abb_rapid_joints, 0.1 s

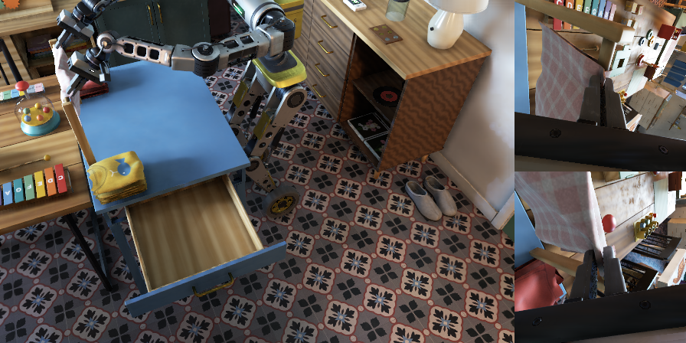R joints 99 15 -94 49 -114 57 -45, 742 -136 1080, 74 -3 -67, 67 -3 74, 10. L joints 92 13 -77 46 56 -60 -55, 750 133 1080, 75 -2 -67, 67 -2 75, 3. Torso joints 395. Base. Camera 680 1362 1949, -28 -59 -76, -90 43 0
T_ROB_R: MoveAbsJ [99.1,14.5,-93.6,49.0,-114.2,57.3,-44.9], vmax, fine, tool0;
T_ROB_R: g_MoveTo 9.5;
T_ROB_L: MoveAbsJ [92.3,13.1,-76.7,45.6,56.3,-59.9,-55.4], vmax, fine, tool0;
T_ROB_L: g_MoveTo 2.8;
Set_torso [394.9];
Set_base [0.0,0.0,0.0];

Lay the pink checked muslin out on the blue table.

T_ROB_R: g_MoveTo 4.5;
T_ROB_L: MoveAbsJ [92.3,13.4,-76.7,46.1,56.3,-60.1,-55.2], vmax, fine, tool0;
T_ROB_L: g_MoveTo 4.4;
